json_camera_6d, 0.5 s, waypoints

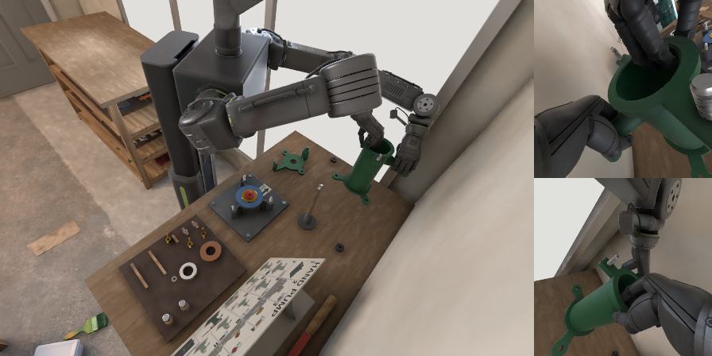R 318 -104 827, -9 70 71, 94 30 -18, 1, tips 14 32 103, 20 46 105, 6 45 105, -9 36 47, -18 35 43. L 421 -38 848, -8 64 77, 35 -70 62, 2, tips 13 -31 103, 17 -48 105, 4 -43 104, -10 -55 102, -24 -58 92. Base. Camera 839, 7 -63 -77
{"right": {"position": [0.318, -0.104, 0.827], "rotation": [0.334, -0.650, 0.683, 0.938, 0.298, -0.176], "gripper": 0.001, "thumb": [0.014, 0.032, 0.103], "index": [0.020, 0.046, 0.105], "middle": [0.006, 0.045, 0.105], "ring": [-0.009, 0.036, 0.047], "little": [-0.018, 0.035, 0.043]}, "left": {"position": [0.421, -0.038, 0.848], "rotation": [-0.935, -0.314, 0.166, 0.346, -0.705, 0.619], "gripper": 0.002, "thumb": [0.013, -0.031, 0.103], "index": [0.017, -0.048, 0.105], "middle": [0.004, -0.043, 0.104], "ring": [-0.010, -0.055, 0.102], "little": [-0.024, -0.058, 0.092]}, "base": [0.000, 0.000, 0.000]}

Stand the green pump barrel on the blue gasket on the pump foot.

{"right": {"position": [0.317, -0.114, 0.816], "rotation": [0.333, -0.651, 0.682, 0.938, 0.305, -0.166], "gripper": 0.000, "thumb": [0.016, 0.066, 0.083], "index": [0.015, 0.025, 0.094], "middle": [0.003, 0.028, 0.094], "ring": [-0.009, 0.036, 0.047], "little": [-0.018, 0.035, 0.043]}, "left": {"position": [0.421, -0.048, 0.834], "rotation": [-0.937, -0.309, 0.165, 0.342, -0.707, 0.619], "gripper": 0.000, "thumb": [0.018, -0.065, 0.083], "index": [0.016, -0.026, 0.094], "middle": [0.004, -0.036, 0.099], "ring": [-0.010, -0.049, 0.100], "little": [-0.022, -0.055, 0.092]}, "base": [0.000, 0.000, 0.000]}
